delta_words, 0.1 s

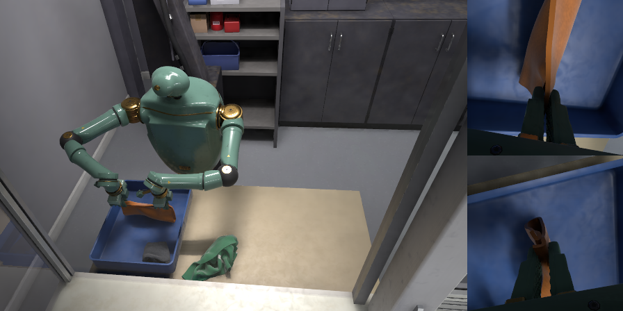R -551 1221 1002, 2 98 20, 9 -20 98, 10. L -354 1220 978, 1 98 19, 10 -19 98, 5. Base. Camera 1334, -3 68 73, 100 4 0

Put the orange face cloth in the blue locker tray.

R left 2 down 17 near 30 tipnear 2 close 4 L left 3 down 17 near 30 tipnear 2 close 5 B500500500
